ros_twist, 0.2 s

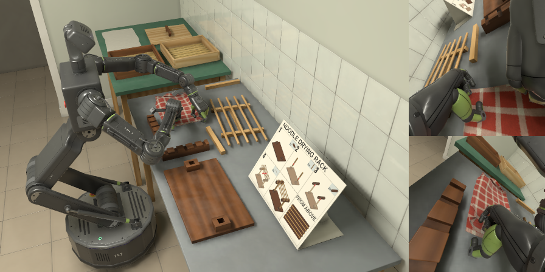R 411 -60 -4, 0 4 -100, 19 98 4, 25, tips 16 19 106, 16 74 107, 7 44 74, -10 40 66, -21 39 60. L 560 -59 -4, -1 3 -100, -42 91 3, 24, tips 16 -19 106, 17 -74 107, 6 -43 74, -10 -40 66, -21 -39 59. Base. Camera 61 -1750 1166, 24 77 -59, 95 -32 -3

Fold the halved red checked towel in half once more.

right_twist: {linear: {x: 0.001, y: 0.013, z: 0.000}, angular: {x: 0.00, y: 0.00, z: 0.00}}
right_gripper: {position: 0.017}
right_thumb: {thumb_x: 0.005, thumb_y: 0.026, thumb_z: -0.005}
right_index: {index_x: 0.005, index_y: -0.025, index_z: -0.010}
right_middle: {middle_x: 0.000, middle_y: 0.000, middle_z: -0.014}
right_ring: {ring_x: 0.000, ring_y: 0.000, ring_z: -0.011}
right_little: {little_x: 0.004, little_y: 0.000, little_z: -0.015}
left_twist: {linear: {x: -0.006, y: 0.011, z: -0.006}, angular: {x: 0.00, y: 0.00, z: 0.00}}
left_gripper: {position: 0.016}
left_thumb: {thumb_x: 0.005, thumb_y: -0.026, thumb_z: -0.005}
left_index: {index_x: 0.005, index_y: 0.027, index_z: -0.007}
left_middle: {middle_x: 0.000, middle_y: 0.000, middle_z: -0.016}
left_ring: {ring_x: 0.000, ring_y: 0.000, ring_z: -0.011}
left_little: {little_x: 0.004, little_y: 0.000, little_z: -0.015}
cmd_vel: {linear: {x: 0.000, y: 0.000}, angular: {z: 0.00}}
